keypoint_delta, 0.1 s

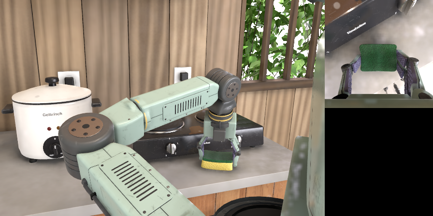R 165 357 778, 7 94 33, 98 0 -21, 83. Camera 1297, 0 26 97, 100 0 0

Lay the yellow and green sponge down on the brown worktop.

R500506500469500507531500493
